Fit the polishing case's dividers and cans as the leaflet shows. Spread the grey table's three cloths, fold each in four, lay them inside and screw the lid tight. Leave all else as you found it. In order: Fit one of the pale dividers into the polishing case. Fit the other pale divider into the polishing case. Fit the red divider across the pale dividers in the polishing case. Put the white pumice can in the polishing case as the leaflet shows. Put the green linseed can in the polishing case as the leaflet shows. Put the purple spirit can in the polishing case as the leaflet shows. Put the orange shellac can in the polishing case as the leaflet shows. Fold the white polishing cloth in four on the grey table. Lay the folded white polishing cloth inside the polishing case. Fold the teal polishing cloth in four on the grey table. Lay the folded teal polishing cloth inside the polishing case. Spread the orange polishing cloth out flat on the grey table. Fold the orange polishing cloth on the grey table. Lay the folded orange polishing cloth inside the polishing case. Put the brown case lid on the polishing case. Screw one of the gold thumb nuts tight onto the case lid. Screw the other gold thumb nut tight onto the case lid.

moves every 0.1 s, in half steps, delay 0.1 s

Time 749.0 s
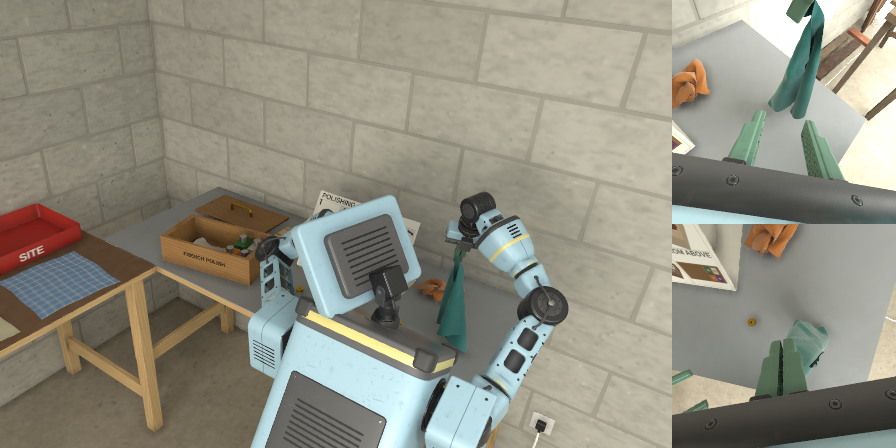C528 R603705586500594534598507480001e639691510 L567714582579561500500500400040e463726607

R508466498528504483500e515484472 L500542508500500488500
R506466500530502487500e517488472 L500542510500500488504
R504464500532500491500 L502542508500500488500
R500466500532500493500 L504544506500500490500
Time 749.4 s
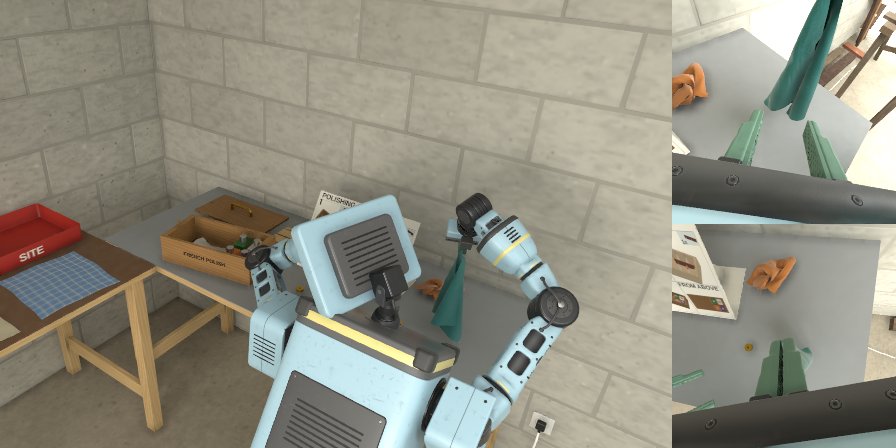C528 R605697586511583554598500479001e643689503 L566723584585553500500500400044e455734605

R498466500532500493500 L506542504500500492500
R500468500530500493500 L508542502500500492500
R500472498526500495500 L510542500500500492500
R500478498520500497500 L510542500500500494500
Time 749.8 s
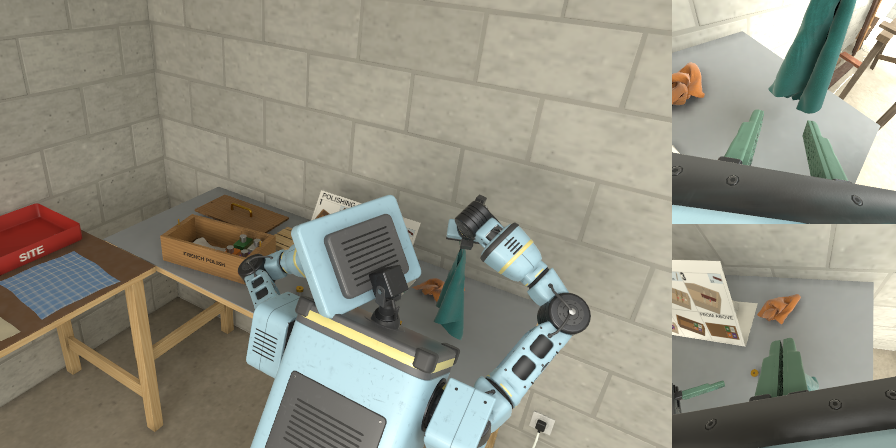C528 R605690586516568572598500479001e647689499 L568733584588547500499500400044e452741603

R502488500512500498500 L508540502500500494500
R500496502 L508536502
L506528500500500496500
R500500500 L504518498
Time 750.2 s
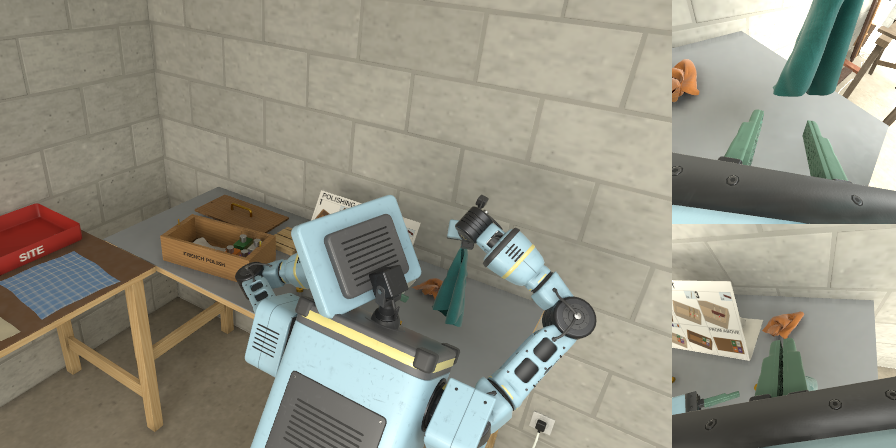C528 R605688586516562577598501479001e647689498 L570741584590543500499500400044e450746602

L502510500
hold
hold
hold
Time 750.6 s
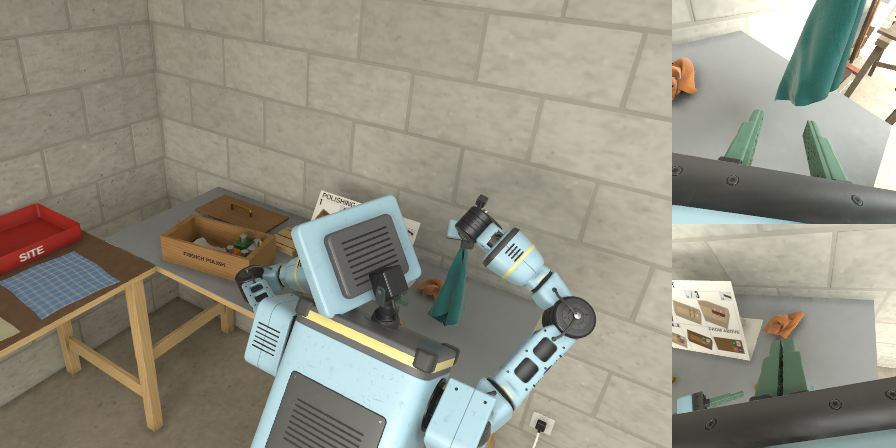C528 R605688586516562577598501479001e647689498 L570743584591542500499500400044e450747601

hold
hold
hold
hold
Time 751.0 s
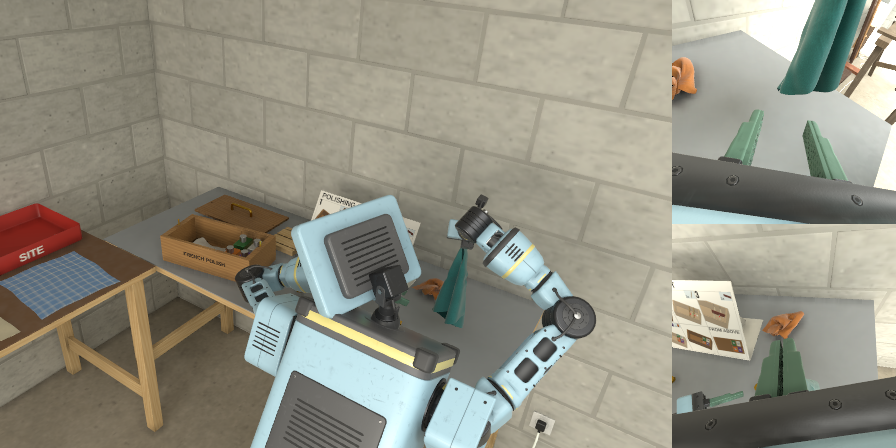C528 R605688586516562577598501479001e647689498 L570743584591543500499500400044e450747601

hold
hold
hold
hold
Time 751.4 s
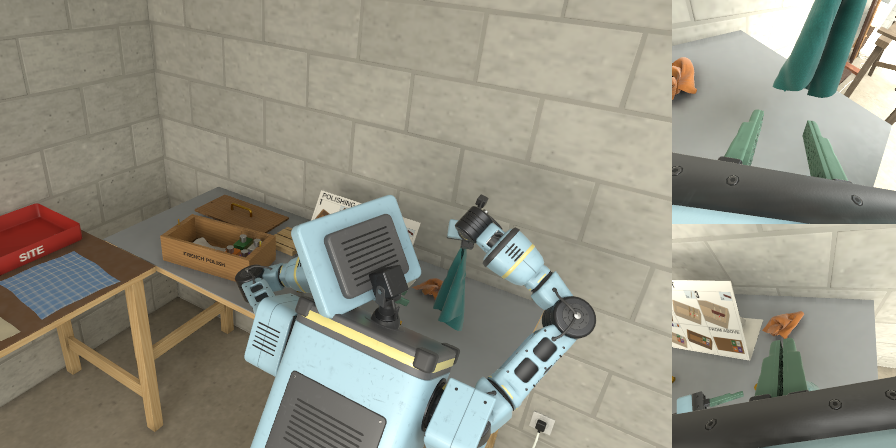C528 R605688586516562577598501479001e647689498 L570743584591543500499500400044e450747601

hold
hold
hold
hold
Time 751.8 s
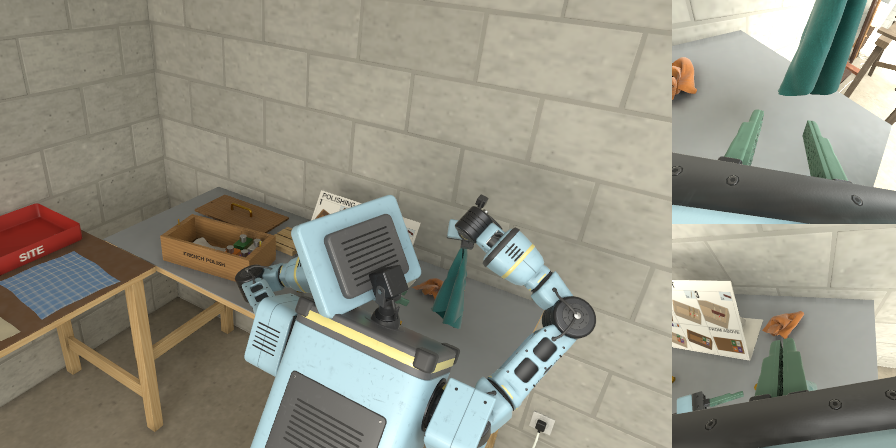C528 R605688586516562577598501479001e647689498 L570743584591543499499500400044e450747601

hold
hold
hold
hold
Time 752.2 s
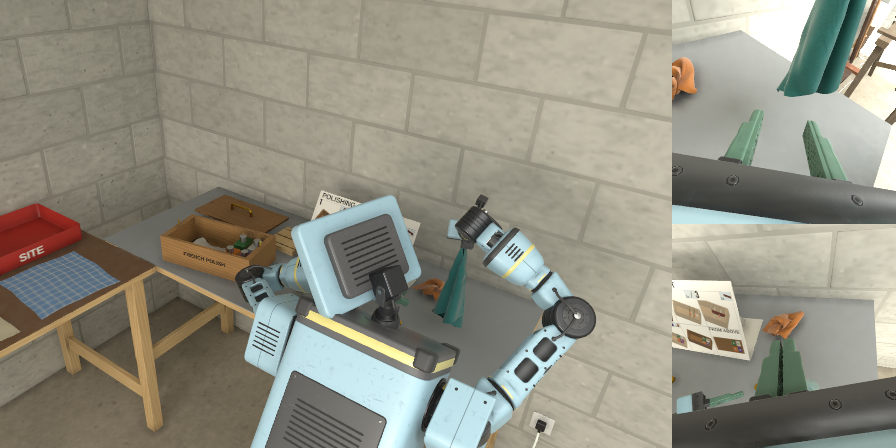C528 R605688586516562577598501479001e647689498 L570743584591543499499500400044e450747601

hold
hold
hold
hold
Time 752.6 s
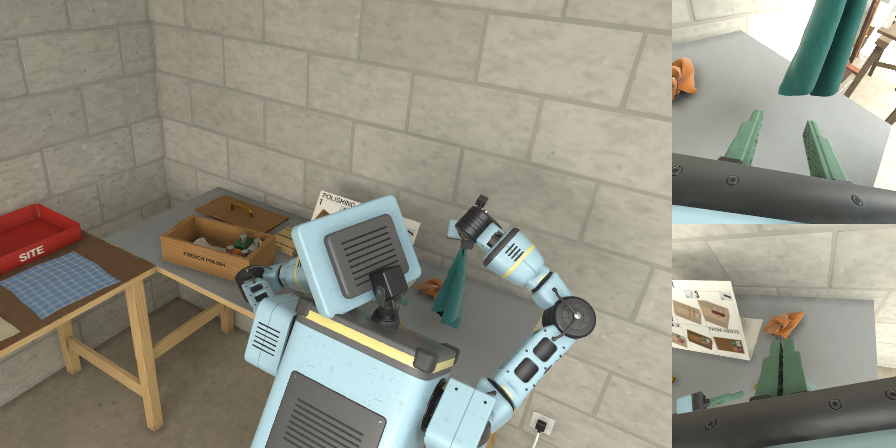C528 R605688586516562577598501479001e647689498 L570743584591543499499500400044e450747601

hold
hold
hold
hold
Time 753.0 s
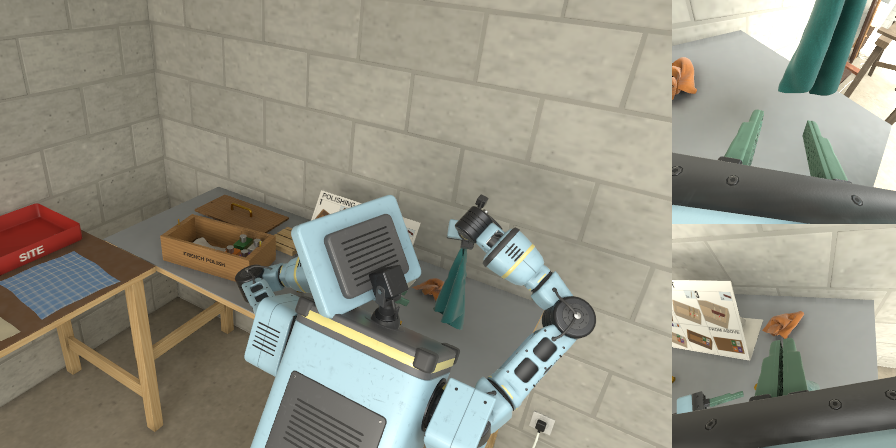C528 R605688586516562577598501479001e647689498 L570743584591543499499500400044e450747601

hold
hold
hold
hold
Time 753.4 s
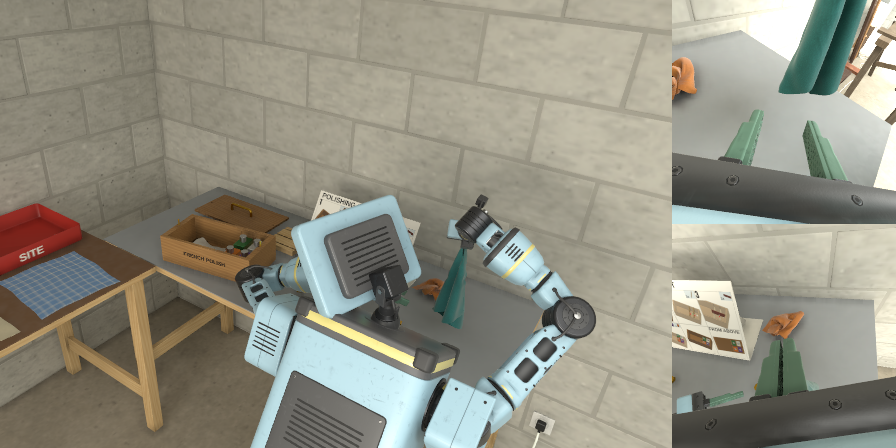C528 R605688586516562577598501479001e647689498 L570743584591543500499500400044e450747601

hold
hold
hold
hold
R500492500 L500494500e498490500
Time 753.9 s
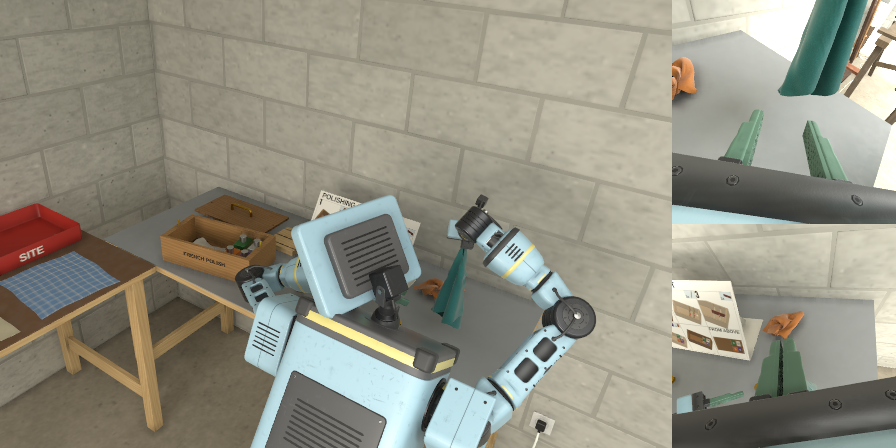C528 R605688586516562577598501479001e647689498 L570743584590543499499500400044e450747601

R498482498502500498500e500496508 L500482500e498482498
R498468498e498492514 L500470500e500476496
R500460498e496480512 L500460498e500468496
R500450498e494470510 L500450500502500498500e500458496
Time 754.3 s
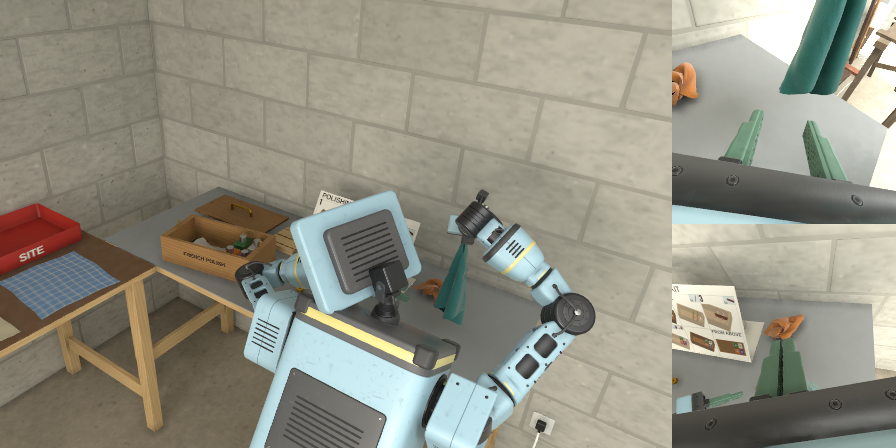C528 R604681585517561578598500479001e647686500 L570736584591542499499500400044e450741601

R498440498e490464508 L500440500e502454498
R498448500e490464506 L498448500e502458498
R500458500e494468502 L498458500e500462496
R500466500502500498500e498470500 L500466500e498464494
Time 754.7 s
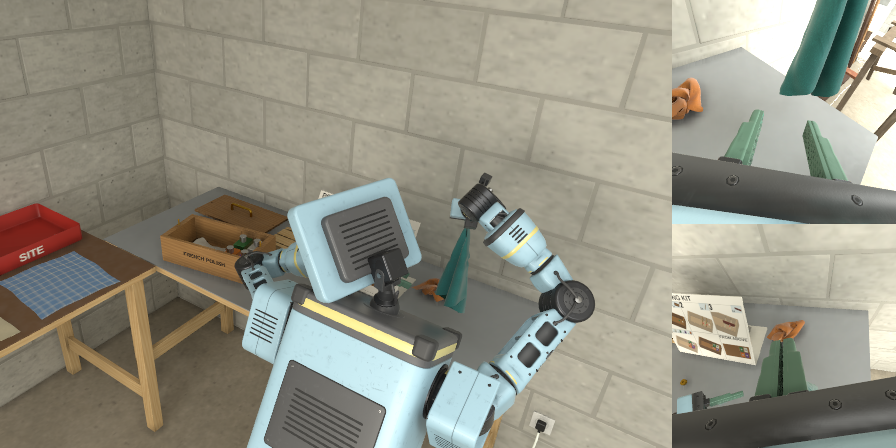C528 R604668585517561578598500479001e645678501 L570724584591542500499501400044e450732600

R500456498e496464498 L500458500e498458494
R498456498e494462498 L500456498e498456494
R498458498e494462496 L500460498e498456492
R498458498e494462494 L500458500e496456490
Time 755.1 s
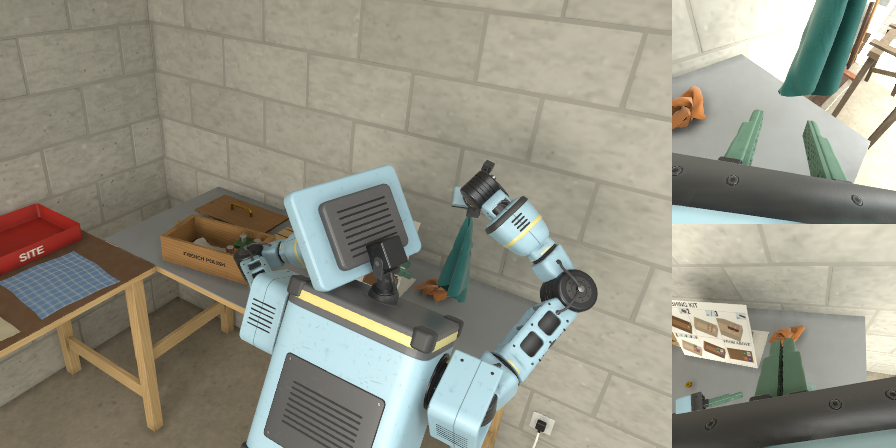C528 R604660584517560578598499479001e644670500 L570716584591542500499501400044e450722599

R500456498e492460494 L500456500e494452488
R500456500e490458492 L500456500502500500500e494450488
R500456500e490458492 L498456500e494452486
R500460500e488462490 L498458500e494452484
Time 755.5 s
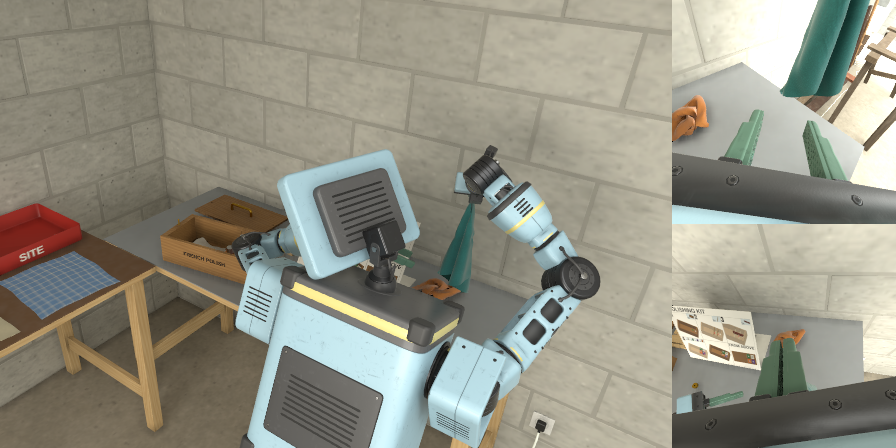C528 R604650584517560578598499479001e641661499 L570705584591541500499502400044e449712596

R502464502e488466488 L500464500e492454482
R504476504e488472488 L502476502498500500500e493458480
R504490506498500502500e490482490 L502488502496500502500e493470480
R506506508e494500500 L500504502
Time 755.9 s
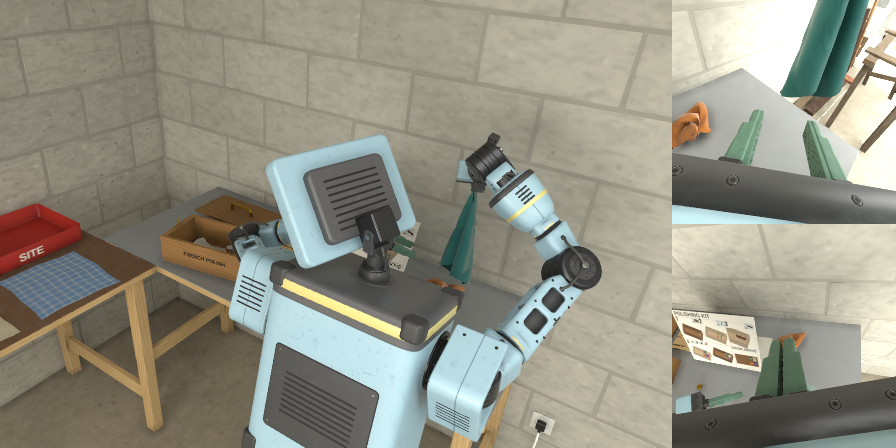C528 R604644585517561578598500479001e639655496 L570699584591542500499501400044e448703592

R506510506 L500508502
R502504504498500500500
hold
R496492496
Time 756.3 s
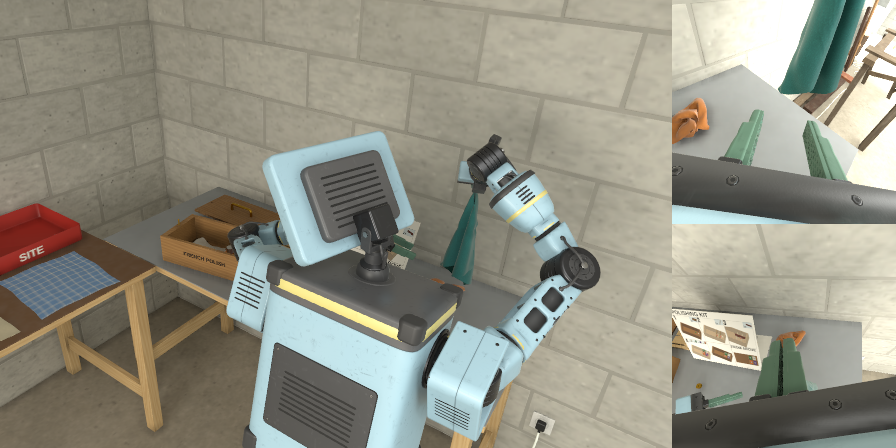C528 R605645586516562577598500479001e639656497 L570701584591542500499500400044e447703591

hold
hold
hold
hold
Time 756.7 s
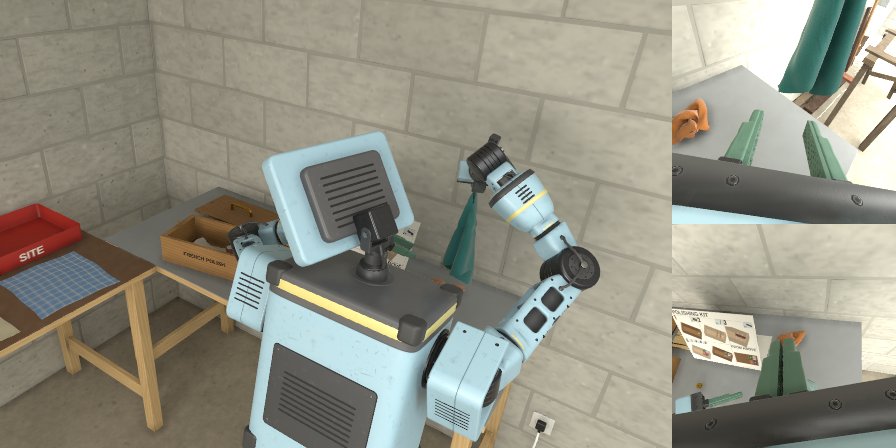C528 R605646586516562577598500479001e639656497 L570701584591542500499500400044e447703591

hold
hold
hold
hold
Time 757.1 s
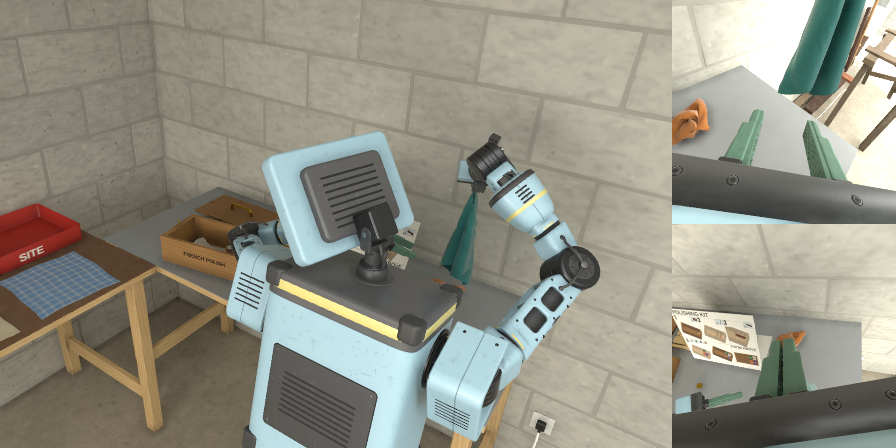C528 R605645586516562577598500479001e639656497 L570700584591542500499500400044e447703591

hold
hold
hold
hold
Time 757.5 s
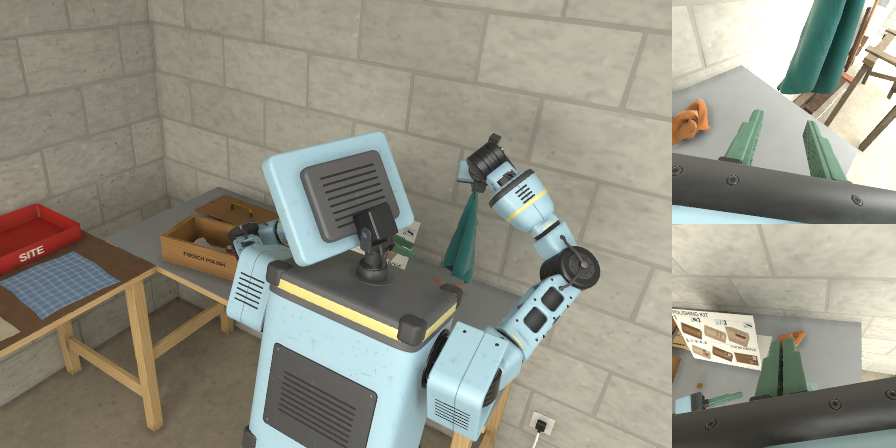C528 R605645586516562577598500479001e639656497 L570700584591542500499500400044e447703591

hold
hold
hold
hold
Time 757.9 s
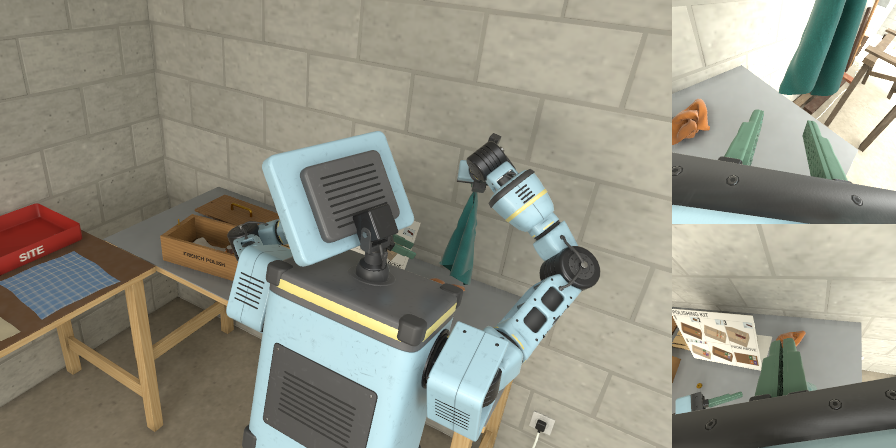C528 R605645586516562577598500479001e639656497 L570700584591542500499500400044e447703591

hold
hold
hold
hold
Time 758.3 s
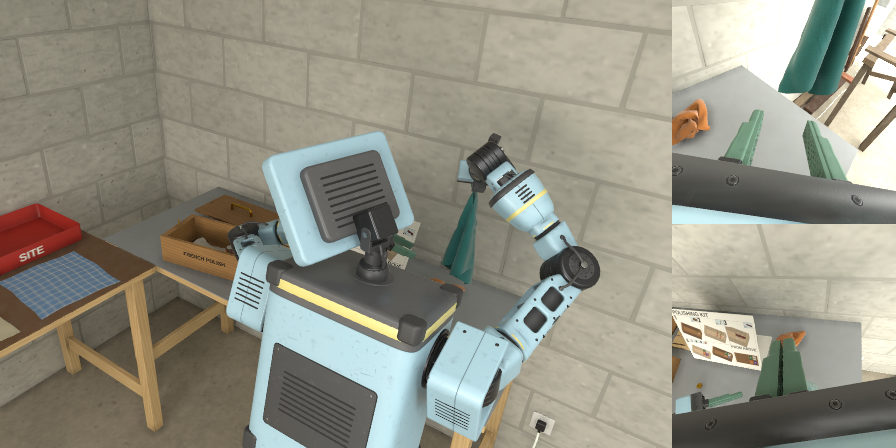C528 R605645586516562577598500479001e639656497 L570700584591542500499500400044e447703591

hold
hold
hold
hold
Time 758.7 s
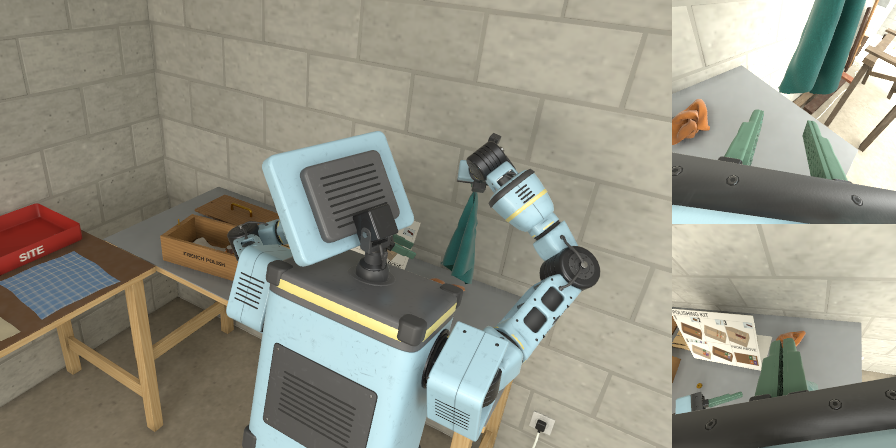C528 R605645586516562577598500479001e639656497 L570700584591542500499500400044e447703591

hold
hold
hold
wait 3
L502504500500500496500
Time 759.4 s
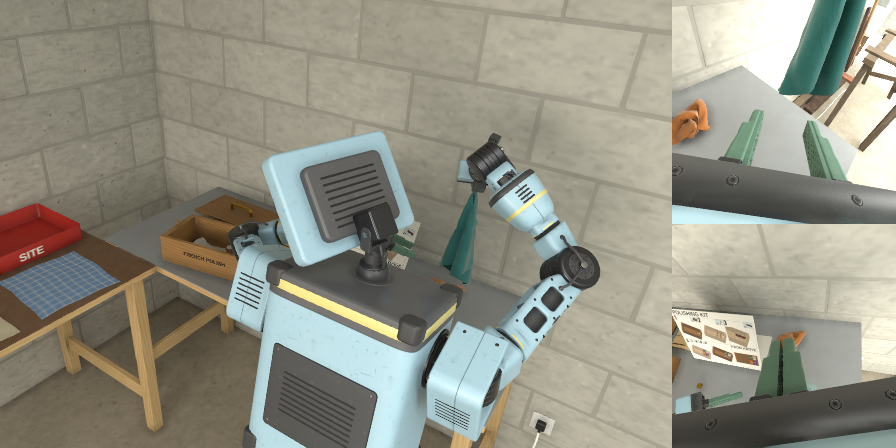C528 R605645586516562577598500479001e639656497 L570700584591542500499500400044e447703591

L502508498500500492497
L500514496500500484500
L500518496501500476495
L500522496501500470500
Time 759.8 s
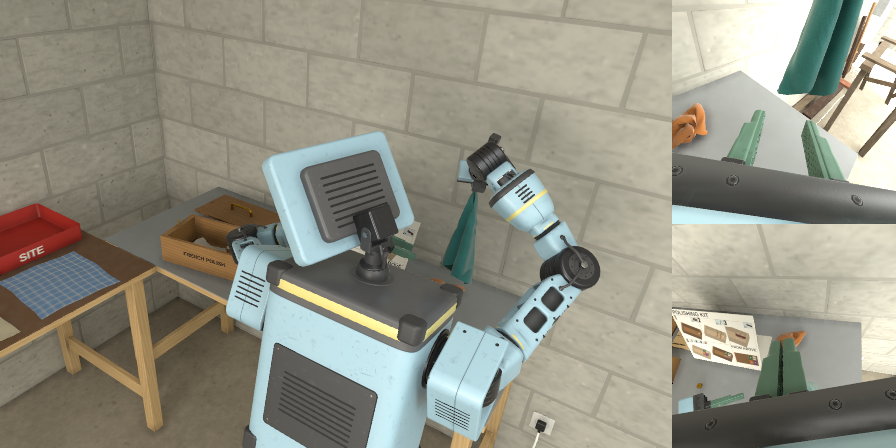C528 R605645586516562577598500479001e639656497 L570703583595531500499500400037e444708589

L502524494501500468497
L500526494499500466500e479542475
L500526494499500466497e483546474
L500526494501500466500e491560468
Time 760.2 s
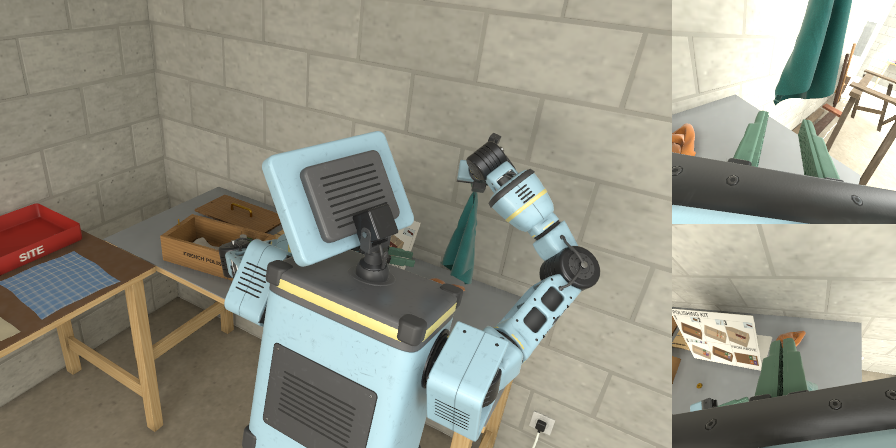C528 R605645586516562577598500479001e639656497 L570709582600507499499500400031e439718583

L504524492501500464500e501572460
L508524492501500464500
L510522492501500466500
L514520492499500466500e531582451
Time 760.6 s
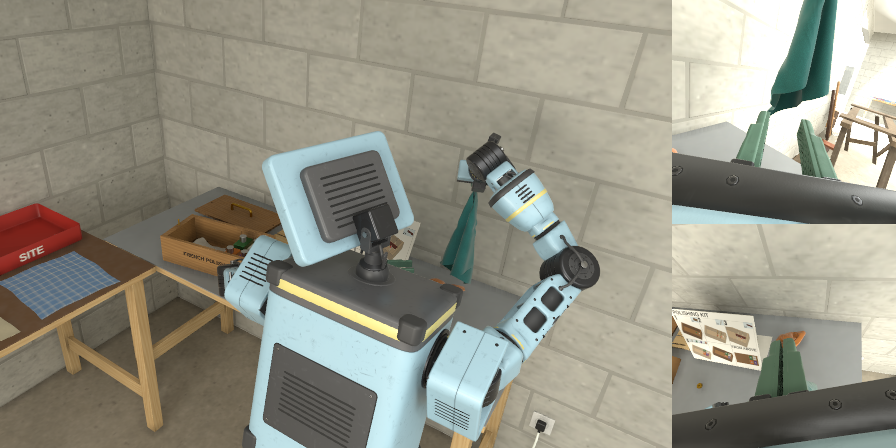C528 R605645586516562577598500479001e639656497 L572713580598480499499500400031e441733574

L518516494499498466500
L520516495501498466500
L518516492501500466500e551564449
L518518492501500466500e555558447
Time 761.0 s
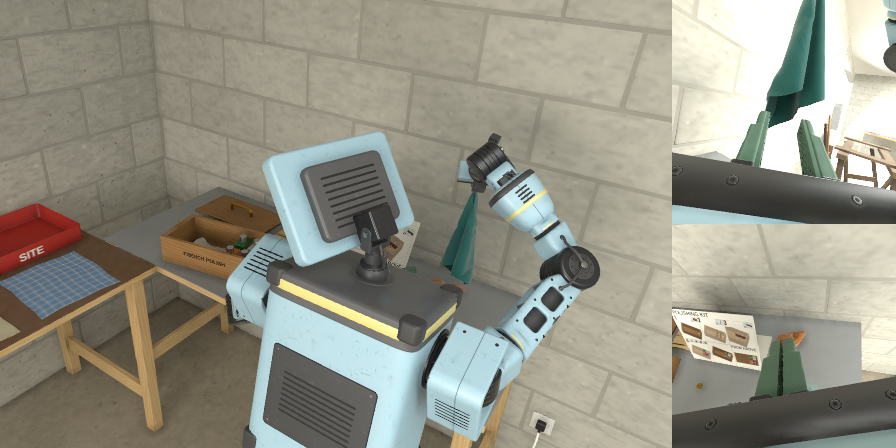C528 R605645586516562577598500479001e639656497 L575716579591458500500500400031e451749563

L516516492499500468500e557550450
L512512494499500474500e547536461
L510510496500500482500e537522475
L506504498500500488500e522512487
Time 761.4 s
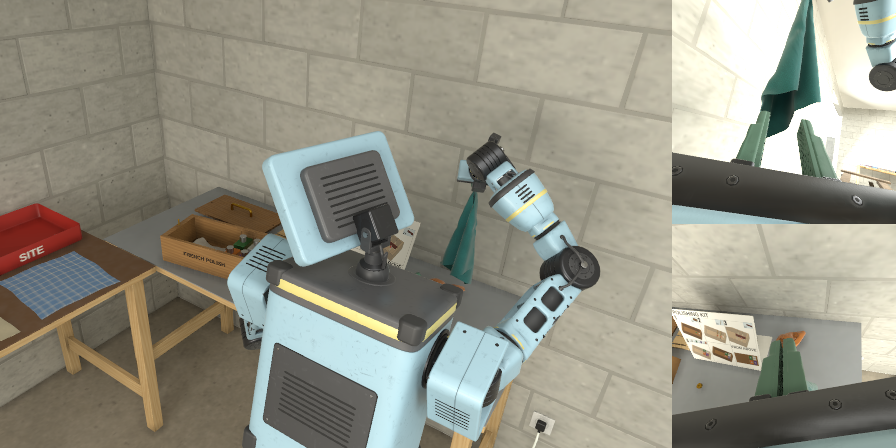C528 R605645586516562577598500479001e639656497 L578720578579439500499500400031e461758554

L502502500500500494500
hold
hold
hold
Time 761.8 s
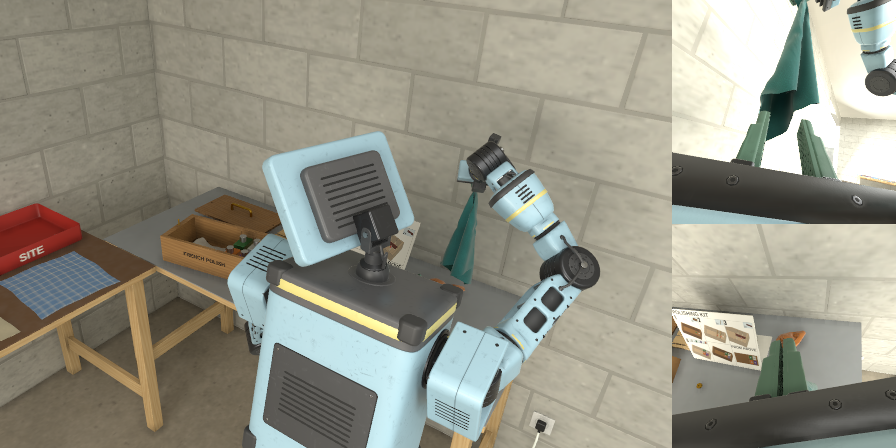C528 R605645586516562577598500479001e639656497 L579720578577436499499500400031e463758554

hold
R500496500 L504496498500500498500
R500490500 L506490496500500494500
R500482498 L510482494500500490500
R500476498 L514474492500500486500
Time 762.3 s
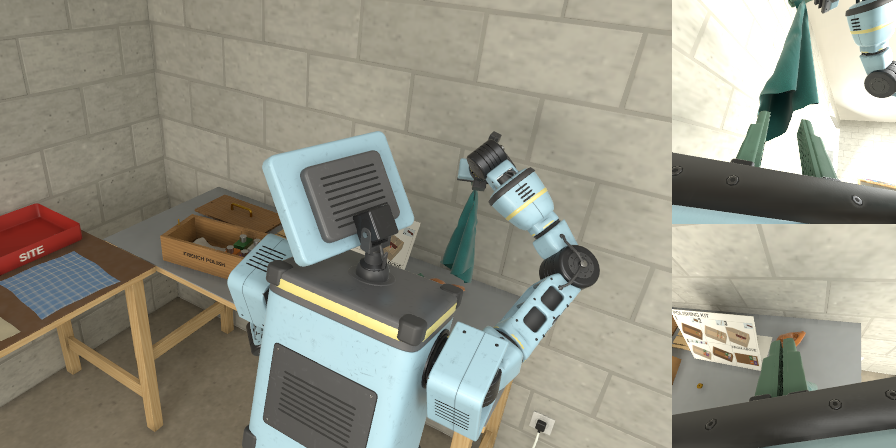C528 R605643586516562577598500479001e638654497 L580718577574433499499500400031e466759553

R500470500 L518466488500500482500
R500466500 L522464487499500480500e555514473
R500462500 L522464487498500482500e557512472
R500464500 L522466487500500482500e553506481
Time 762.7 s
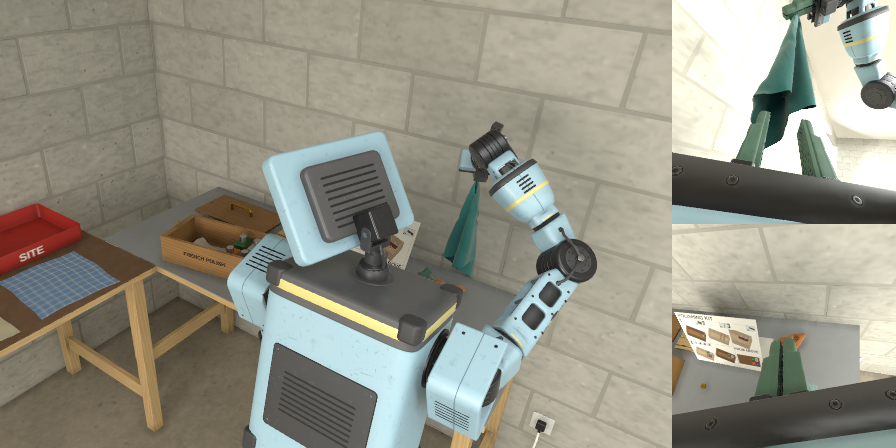C528 R605636586516562577598500479001e635650497 L584710574564423500499500400031e477762548

R500464500 L520468489500500482500
R502466500 L520472491500500484500
R500464500 L520472491500500484500
R498466500 L520472489500500484500
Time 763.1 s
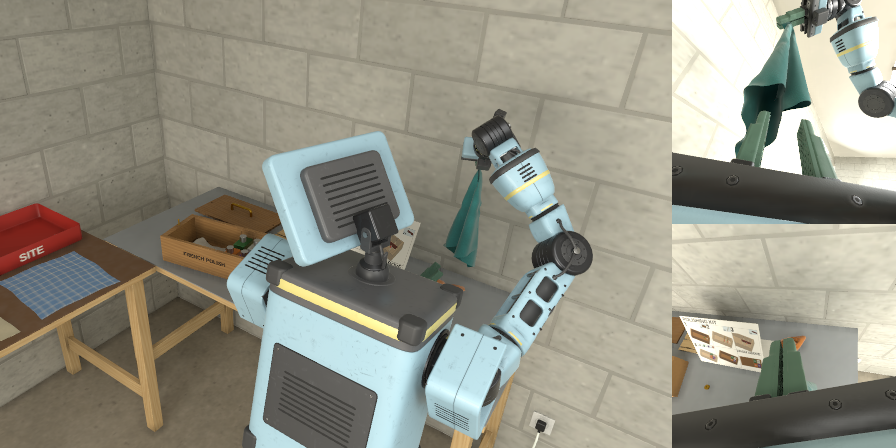C528 R605627586516562577598500479001e631645498 L589703572552414499499500400031e488761546

R500470500 L520474489498500486500
R500478500 L518476490498500486500
R500486500 L514482494500500490500e536496483
R500492500 L510488496500500492500e528498483
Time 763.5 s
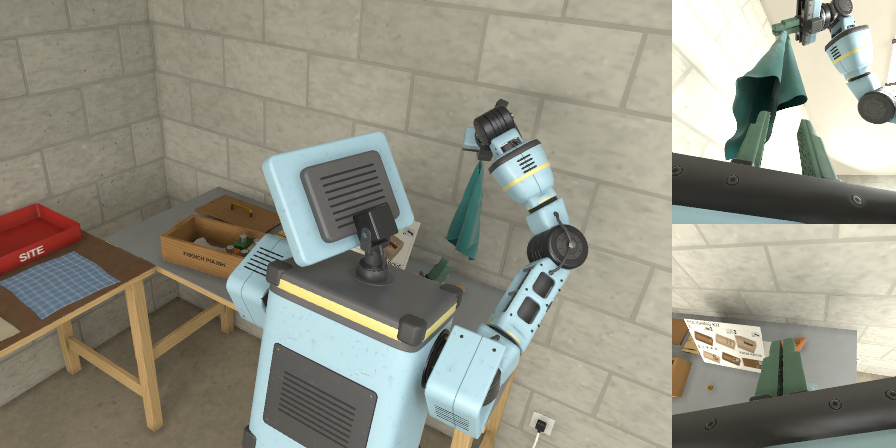C528 R605623586516562577598500479001e629642498 L593698570544410500499500400031e497760543

L504494496e516500488
Le506500496
L500498500
hold
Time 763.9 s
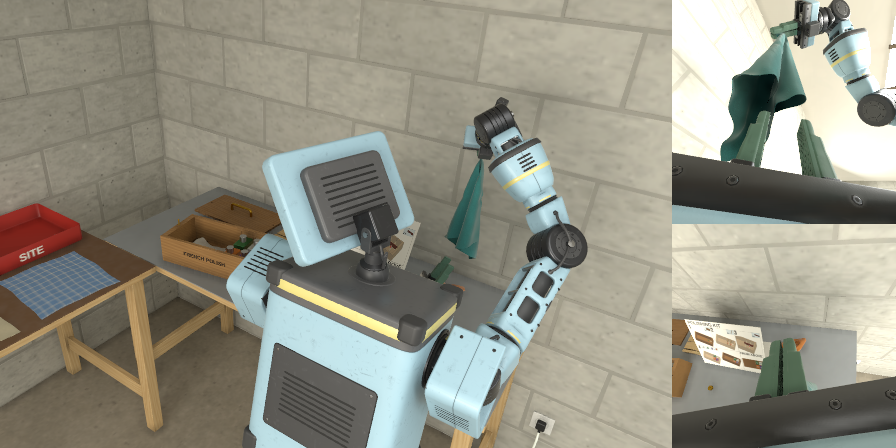C528 R604622586516561577598500479001e628642498 L593697569542409500499500400031e499760542

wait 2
L502500498
L504498494500500498500
L508496490
L510494486500500498500
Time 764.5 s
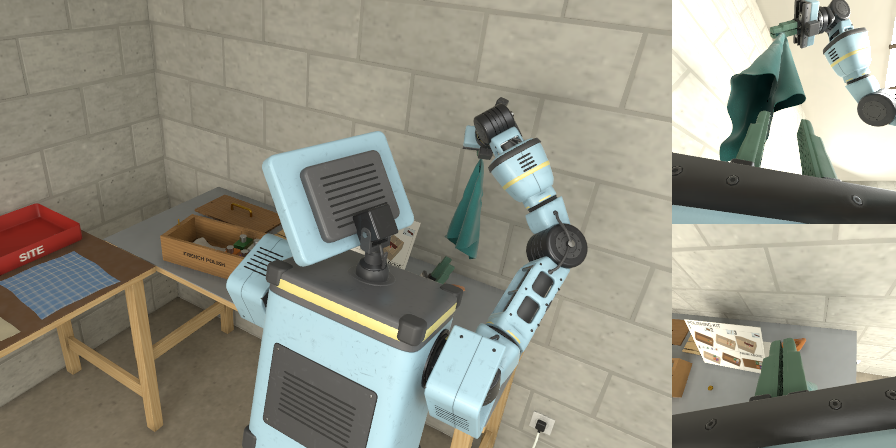C528 R604623586516562577598500479001e628642498 L594697569542409500499500400031e500760541

L510492482500500498500
L513490480500500496500
L515490480500500496500
L515490480500500496500
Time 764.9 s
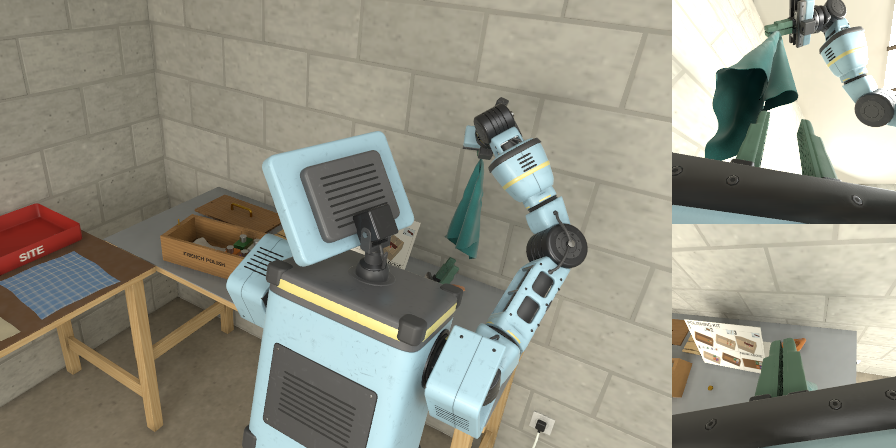C528 R604623586516562577598500479001e628642498 L596695565540408500499500400031e504760538

L513492480
L510492484500500498500
L506496490
L504498494
